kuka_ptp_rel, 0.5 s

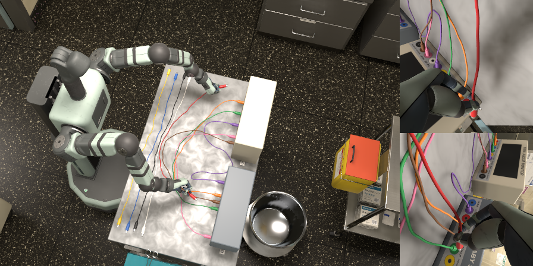R joints 122 -8 -21 107 -42 36 -81, 587 -209 85, 62 -32 -71, 46 89 0, 0, tips 13 33 105, 13 49 106, 6 37 59, -8 34 52. L joints 122 3 -29 100 -33 23 -95, 588 365 81, 56 58 -60, -46 81 36, 0, tips 12 -32 105, 13 -48 106, 5 -37 59, -8 -35 52. Torso joints 749. Base. Camera 720 -692 2026, -7 37 -92, 97 25 2

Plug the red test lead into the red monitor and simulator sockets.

R: PTP_REL {A1 -13.67, A2 3.88, A3 -0.70, A4 -30.21, A5 -11.61, A6 -17.89, A7 -6.92}
L: PTP_REL {A1 -12.02, A2 5.34, A3 -2.65, A4 -27.93, A5 -11.07, A6 -19.40, A7 -10.29}
L: SET_thumb({thumb_x 1.7, thumb_y -0.4, thumb_z -0.5})
